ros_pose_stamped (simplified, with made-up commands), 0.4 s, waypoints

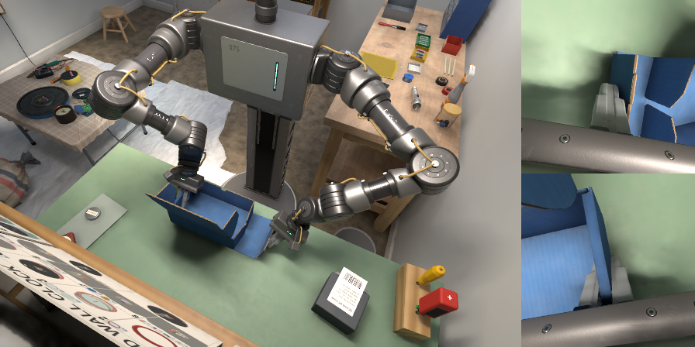R 473 -110 35, 50 -2 -87, 0 -100 3, 9. L 490 233 50, 29 -43 -85, -14 -90 41, 0. Base. Camera 879 313 922, -58 -20 -79, -39 92 5
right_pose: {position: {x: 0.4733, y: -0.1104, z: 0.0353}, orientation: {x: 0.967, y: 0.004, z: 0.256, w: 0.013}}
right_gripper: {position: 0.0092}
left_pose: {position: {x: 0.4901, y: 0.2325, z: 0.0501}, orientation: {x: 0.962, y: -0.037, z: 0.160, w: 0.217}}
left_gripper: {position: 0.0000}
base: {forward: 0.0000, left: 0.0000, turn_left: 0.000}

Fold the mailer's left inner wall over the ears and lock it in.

right_pose: {position: {x: 0.4736, y: -0.1109, z: 0.0349}, orientation: {x: 0.965, y: 0.006, z: 0.260, w: 0.021}}
right_gripper: {position: 0.0064}
left_pose: {position: {x: 0.4899, y: 0.2019, z: 0.0832}, orientation: {x: 0.941, y: -0.061, z: 0.232, w: 0.240}}
left_gripper: {position: 0.0200}
